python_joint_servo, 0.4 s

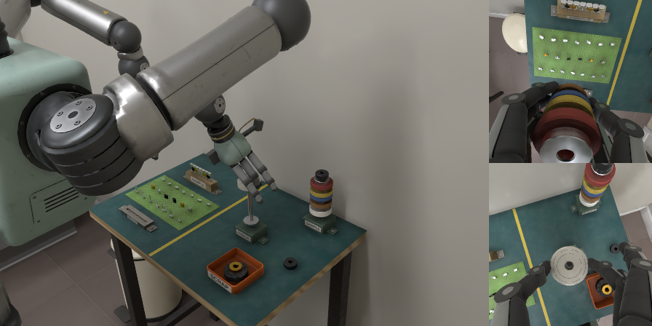R joints 111 14 -121 115 -70 -11 -67, 516 -94 923, 35 -15 -93, -27 -96 5, 50, tips 0 -37 144, 23 77 145, 0 32 146, -23 77 145. L joints 119 41 -126 124 -65 9 -101, 436 208 939, -1 0 -100, 0 -100 0, 51, tips 0 33 145, 23 -26 146, 0 -36 147, -23 -27 146. Torso joints 731. Base. Camera -189 -775 1530, 62 61 -50, 68 -73 -5
right.servo_j([1.944, 0.237, -2.113, 2.001, -1.215, -0.186, -1.168])
right.gripper.move(0.050)
right.move_thumb(0.000, -0.037, 0.144)
right.move_index(0.023, 0.077, 0.145)
right.move_middle(0.000, 0.032, 0.146)
right.move_ring(-0.023, 0.077, 0.145)
left.servo_j([2.069, 0.711, -2.198, 2.171, -1.136, 0.156, -1.770])
left.gripper.move(0.051)
left.move_thumb(0.000, 0.033, 0.145)
left.move_index(0.023, -0.026, 0.146)
left.move_middle(0.000, -0.036, 0.147)
left.move_ring(-0.023, -0.027, 0.146)
torso.move(0.731)
base.move(0.000, 0.000, 0.000)

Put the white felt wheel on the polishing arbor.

right.servo_j([1.869, 0.215, -2.153, 1.962, -1.182, -0.258, -1.175])
right.gripper.move(0.035)
right.move_thumb(0.000, -0.005, 0.134)
right.move_middle(0.000, -0.012, 0.126)
right.move_ring(-0.023, 0.078, 0.145)
left.servo_j([2.071, 0.711, -2.197, 2.171, -1.137, 0.158, -1.770])
left.gripper.move(0.037)
left.move_thumb(0.000, 0.003, 0.135)
left.move_index(0.023, -0.013, 0.142)
left.move_middle(0.000, -0.015, 0.142)
left.move_ring(-0.023, -0.012, 0.142)
